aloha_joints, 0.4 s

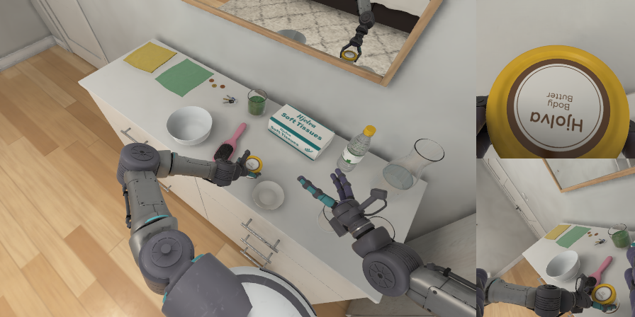R joints 146 29 50 135 -28 32 93, 297 55 388, 45 89 -7, 79 -43 -43, 83, tips 0 -50 96, 8 49 97, -8 49 97. L joints 77 71 71 111 23 36 -16, 391 269 76, 70 -8 -71, -11 -99 0, 57, tips 0 35 96, 8 -34 96, -8 -33 97. Torso joints 356. Camera 35 44 782, 43 34 -84, 62 -78 0
[1.341, 1.235, 1.236, 1.942, 0.399, 0.624, -0.276, 0.69, 0.000, 0.035, 0.096, 0.008, -0.034, 0.096, -0.008, -0.033, 0.097, 2.544, 0.500, 0.871, 2.351, -0.483, 0.567, 1.622, 1.00, 0.000, -0.050, 0.096, 0.008, 0.049, 0.097, -0.008, 0.049, 0.097, 0.356]

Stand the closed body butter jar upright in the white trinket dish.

[1.374, 1.193, 1.177, 2.019, 0.402, 0.550, -0.402, 0.51, 0.000, 0.022, 0.096, 0.008, -0.020, 0.096, -0.008, -0.021, 0.096, 2.544, 0.500, 0.871, 2.352, -0.483, 0.567, 1.621, 1.00, 0.000, -0.050, 0.096, 0.008, 0.049, 0.097, -0.008, 0.049, 0.097, 0.356]
